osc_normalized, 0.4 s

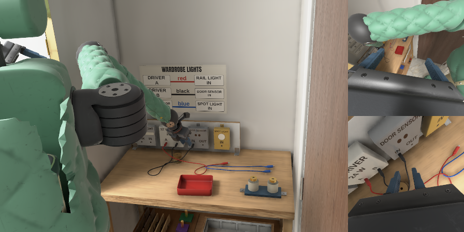R 893 -517 99, 38 -40 -83, -73 -69 0, 32. L 446 13 643, 4 -87 -50, -94 13 -32, 110. Base. Camera -747 -283 893, 93 -10 -36, -14 -99 -7

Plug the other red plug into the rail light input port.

[-0.278, -0.431, -0.019, 0.062, 0.029, -0.411, 0.43, -0.009, 0.014, 0.002, 0.000, 0.000, 0.000, -1.00, 0.000, 0.000, -0.001]
